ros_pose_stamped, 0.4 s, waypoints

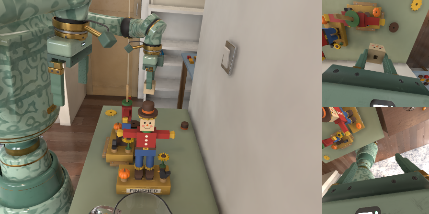R 361 -243 394, -9 0 -100, 0 -100 0, 110. L 489 129 268, 1 0 -100, -1 100 0, 41. Base. Camera 604 -717 635, -7 88 -48, 99 12 8
right_pose: {position: {x: 0.3614, y: -0.2431, z: 0.3943}, orientation: {x: -0.999, y: -0.001, z: 0.044, w: 0.001}}
right_gripper: {position: 0.1100}
left_pose: {position: {x: 0.4886, y: 0.1294, z: 0.2684}, orientation: {x: -0.003, y: 1.000, z: 0.000, w: 0.005}}
left_gripper: {position: 0.0411}
base: {forward: 0.0000, left: 0.0000, turn_left: 0.000}

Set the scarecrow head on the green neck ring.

right_pose: {position: {x: 0.3612, y: -0.2431, z: 0.3943}, orientation: {x: -0.999, y: -0.001, z: 0.044, w: 0.001}}
left_pose: {position: {x: 0.4349, y: 0.0622, z: 0.3371}, orientation: {x: -0.083, y: 0.996, z: 0.003, w: 0.006}}
left_gripper: {position: 0.0351}
